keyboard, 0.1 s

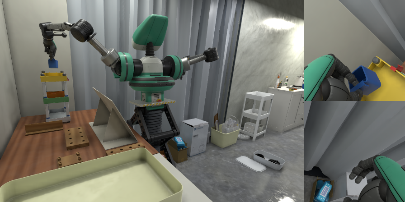R 300 183 1703, 0 100 1, -11 -1 99, 36, tips 15 21 124, 24 73 126, 6 73 126, -10 40 66, -21 39 60. L -723 31 1234, -13 99 -11, 27 -8 -96, 0, tips 15 -35 124, 16 -55 125, 7 -45 63, -10 -43 56, -22 -42 51. Base. Camera 479, 1 25 97, 100 -4 0

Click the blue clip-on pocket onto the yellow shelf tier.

R> x1 L> a11 f7 w15 i1 q4 j1
